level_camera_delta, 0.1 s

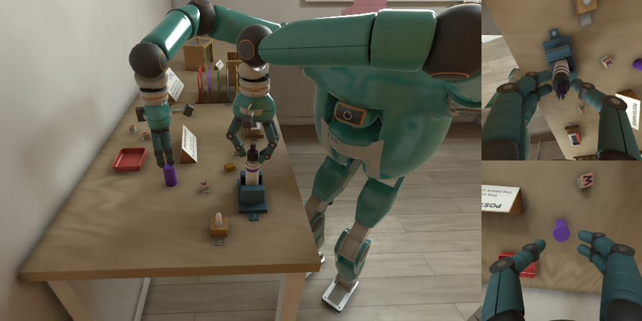R -192 404 595, 0 100 0, 26 0 -97, 47, tips 0 -33 146, 12 32 147, -12 32 147. L 28 361 541, 0 100 0, -96 0 27, 28, tips 0 23 145, 12 -22 147, -12 -22 147. Base. Camera 501, 0 58 82, 100 0 0

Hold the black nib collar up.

R500500500500500500501t500500500i500500500m500500500 L500501500500527500501t500501500i500500500m500500500
